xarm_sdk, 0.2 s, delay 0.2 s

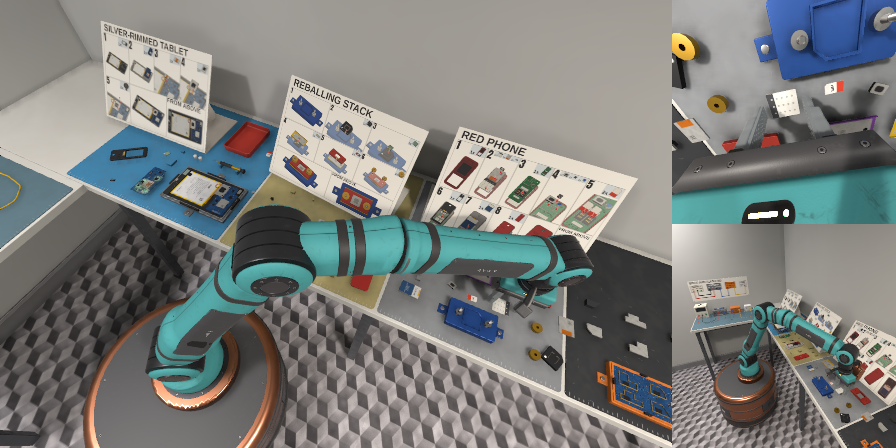R 624 -641 26, 0 0 -100, -22 98 0, 51. Camera 108 -433 780, 49 29 -82, 58 -81 6
arm.set_servo_cartesian([623.9, -641.0, 25.7, -179.8, -0.2, -167.3])
arm.set_gripper_position(393)

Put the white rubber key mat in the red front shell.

arm.set_servo_cartesian([623.1, -641.2, 14.8, -179.8, -0.1, -167.3])
